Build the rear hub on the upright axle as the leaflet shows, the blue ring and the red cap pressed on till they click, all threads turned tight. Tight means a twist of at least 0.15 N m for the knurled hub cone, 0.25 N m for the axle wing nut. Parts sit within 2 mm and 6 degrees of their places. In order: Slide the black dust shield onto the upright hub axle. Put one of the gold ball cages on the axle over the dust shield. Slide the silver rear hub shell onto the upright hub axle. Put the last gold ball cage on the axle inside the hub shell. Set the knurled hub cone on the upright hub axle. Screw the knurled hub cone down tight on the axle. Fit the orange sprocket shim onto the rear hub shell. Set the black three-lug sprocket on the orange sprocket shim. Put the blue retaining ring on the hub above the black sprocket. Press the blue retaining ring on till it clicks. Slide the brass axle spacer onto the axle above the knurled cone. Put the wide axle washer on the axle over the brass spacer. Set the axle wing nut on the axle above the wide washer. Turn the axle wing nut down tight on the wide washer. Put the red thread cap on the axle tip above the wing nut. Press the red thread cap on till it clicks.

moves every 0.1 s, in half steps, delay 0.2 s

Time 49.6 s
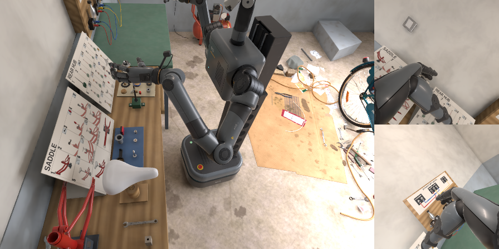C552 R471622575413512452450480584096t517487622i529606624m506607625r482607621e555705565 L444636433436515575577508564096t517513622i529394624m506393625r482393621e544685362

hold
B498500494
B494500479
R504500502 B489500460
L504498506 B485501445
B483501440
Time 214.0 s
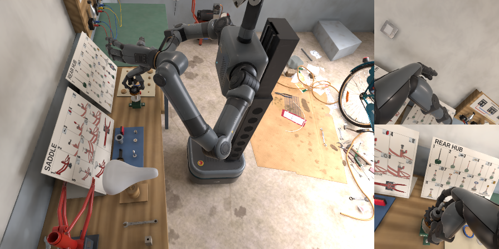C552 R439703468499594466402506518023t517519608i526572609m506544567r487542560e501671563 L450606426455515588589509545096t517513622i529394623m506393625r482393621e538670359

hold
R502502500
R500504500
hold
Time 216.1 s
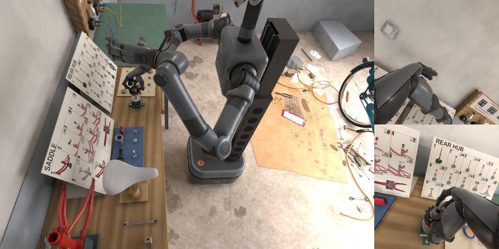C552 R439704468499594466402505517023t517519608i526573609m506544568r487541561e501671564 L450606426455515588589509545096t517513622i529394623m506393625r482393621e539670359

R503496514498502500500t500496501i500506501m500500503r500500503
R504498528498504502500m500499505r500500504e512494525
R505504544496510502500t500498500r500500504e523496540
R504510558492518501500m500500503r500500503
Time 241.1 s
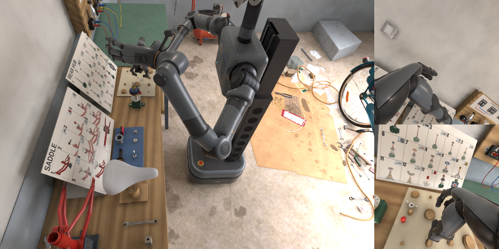C552 R440719514497597478404503528018t518522607i526571608m506543575r487541567e522661590 L450605426455515588589509545096t517513622i529394623m506393625r482393621e539670359

R496530532510492499500t500497501i501504502m500500502r500500502
R499516518506496500500
Rm500500501r500500501
hold
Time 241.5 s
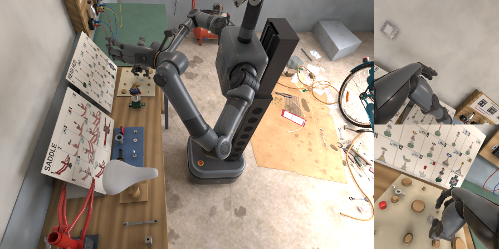C552 R439726523500599486402502521015t518525607i526568608m506544574r487540566e524660592 L450605426455515588589509545096t517513622i529394623m506393625r482393621e539670359

hold
hold
hold
R498510498
R498522496
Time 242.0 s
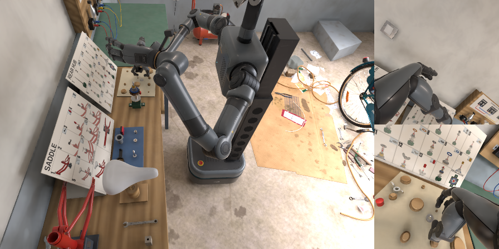C552 R439726523499599487402502520018t517522607i526570609m506544575r487540567e524660592 L450605426455515588589509545096t517513622i529394623m506393625r482393621e539670359

R498530496498500498500
R498530498
R500526496
R500520498
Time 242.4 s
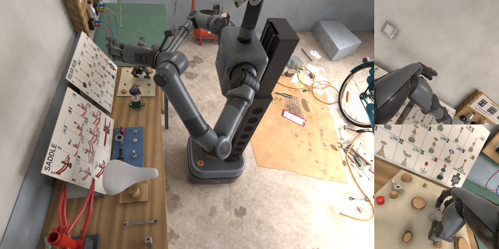C552 R439730522500599486402503520018t517522607i526570609m506544575r487540567e523664590 L450605426455515588589509545096t517513622i529394623m506393625r482393621e539670359

R500510500
R502506500i500501501
hold
hold
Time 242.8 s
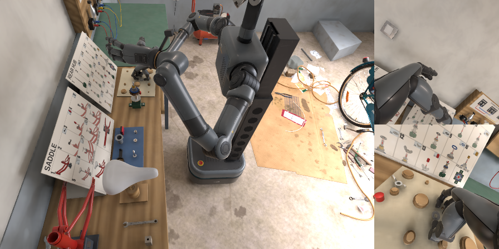C552 R438733522500599486402503520018t518522607i526570608m506544575r487540567e523665590 L451605426455515588589509545096t517513622i529394623m506393625r482393621e539670359

Rt500505500i500496501
hold
hold
Ri500496500
Ri500496500
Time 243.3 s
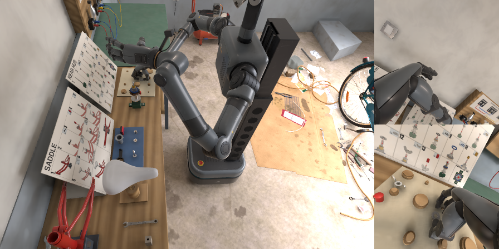C552 R438733522500599486402503520013t518527607i526568608m506544575r487540567e523665590 L450605426455515588589509545096t517513622i529394623m506393625r482393621e539670359

Rt500502500i500496500
Ri500496501
Rt500503501i500496501
Ri500496501
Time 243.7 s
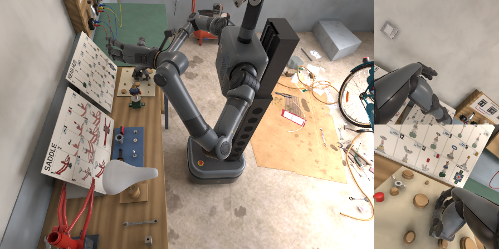C552 R438733522500599486402503520009t518528607i526564608m506544575r487540567e523665590 L450605426455515588589509545096t517513622i529394623m506393625r482393621e539670359

Rt500503500i500495500
Rt500503500i500495500
Rt500500499i500498499
Rt500502498i500496498m500500497r500500497
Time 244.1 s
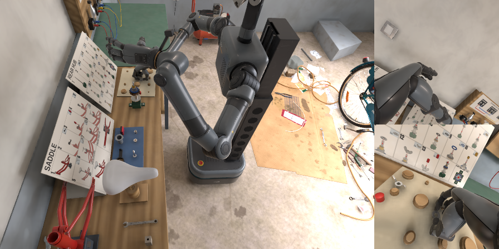C552 R438733522500599486402503520007t517529608i525562609m506544575r487540567e523665590 L451605425455515588589509545096t517513622i529394623m506393625r482393621e539670359

hold
Rt501504499m500500497r500500497
Rm500500497r500500497
hold
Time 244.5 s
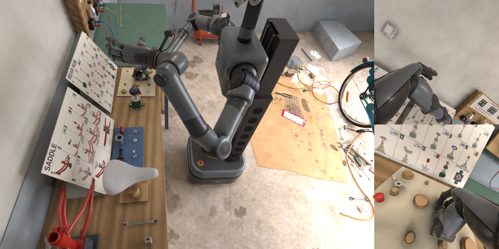C552 R438733522500599486402503520007t517529607i525561609m506544572r487540564e523665590 L450605425455515588589509545096t517513622i529394623m506393625r482393621e539670359

Rm500500497r500500497
hold
R504498500m500500497r500501497
R502484500
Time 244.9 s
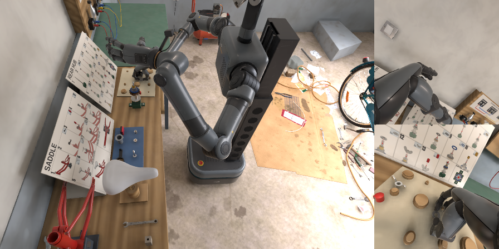C552 R438733522500599486402503520007t517529607i525562609m506544569r487541560e523665590 L450605426455515588589509545096t517513622i529394623m506393625r482393621e539670359

R501466490500498500500m500500497
R500450474500496500500e486480497
R499440456500494500500e475476490
R499432440500494500500
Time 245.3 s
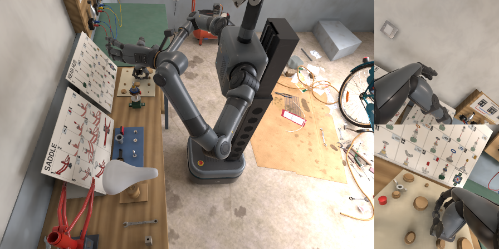C552 R439727520500599486402503519007t517529608i525561609m506544566r487541558e522663590 L450605426455515588589509545096t517513622i529394623m506393625r482393621e538670359

R500430428500492500500
R500428422500492500500
R498428418500492500500
R498430416500492500500
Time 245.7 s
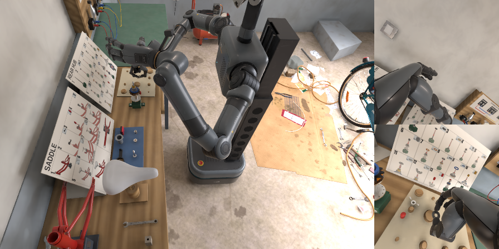C552 R439712505501599485401503514007t517529608i525561609m506544565r487541558e514660585 L450605426455515588589509545096t517513622i529394623m506393625r482393621e539670359

R500432416500492498500
R500434416500492500500e448482444
R500440422500492500500
R499448430500494500500
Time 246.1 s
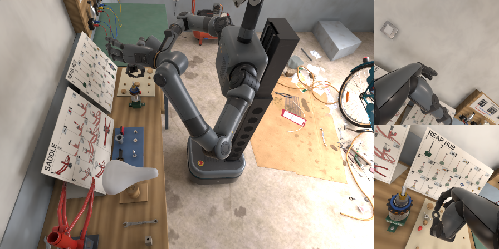C552 R439697487502599486400503508007t517529608i525561609m506544565r487541558e503658574 L450605426454515588589509545096t517513622i529394623m506393625r482393621e539670359

R501458440500494500500
R500468452
R500478468500498502500
R501490486
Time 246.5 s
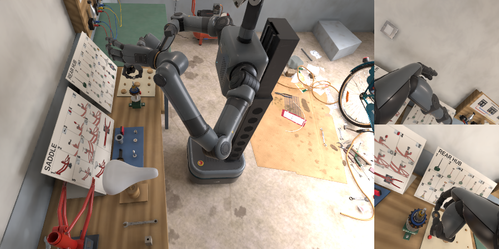C552 R439688474503599486400504504007t517529608i525561609m506544565r487541558e496655564 L450605425454515588589509545096t517513622i529394623m506393625r482393621e539670359

R500498498
hold
hold
R501504492
